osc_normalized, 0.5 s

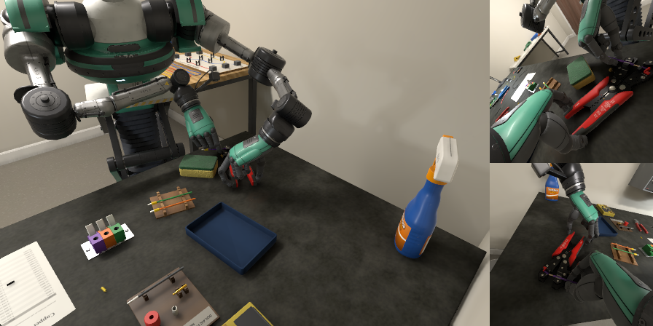R 340 190 22, 2 37 -93, 99 -14 -3, 0, tips 16 45 123, 16 60 125, 7 45 63, -10 43 56, -22 42 51. L 516 190 17, 0 -3 -100, 38 92 -3, 58, tips 21 -9 125, 23 -83 126, 5 -80 124, -10 -43 56, -22 -42 51. Base. Camera 1059 -67 457, -76 36 -54, 43 90 0

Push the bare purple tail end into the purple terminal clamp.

[0.021, 0.001, 0.002, 0.000, 0.000, 0.000, 0.99, 0.000, 0.000, 0.000, 0.000, 0.000, 0.000, 0.000, 0.000, 0.000, 0.000, 0.000, 0.000, 0.000, 0.000, 0.000, 0.008, 0.035, -0.005, 0.004, 0.007, 0.091, -0.40, -0.031, 0.013, 0.006, 0.001, -0.026, 0.004, 0.002, -0.022, 0.010, 0.001, 0.017, 0.051, 0.005, 0.014, 0.041, 0.000, 0.000, 0.000]
